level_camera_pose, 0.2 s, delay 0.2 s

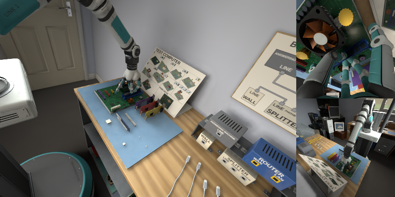R -17 528 715, 9 99 -9, 62 -13 -78, 4, tips 0 -7 145, 89 -29 145, 6 10 148, -8 10 148, -95 -31 143. Base. Camera 581, 11 62 77, 99 -17 0
R496632429509599491562487422004t500500500i500500500m500500500r500500500l500500500 B500500500

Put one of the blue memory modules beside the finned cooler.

R496632429509599490562487422010t500496500i504499498m502502499r499502499l497499498
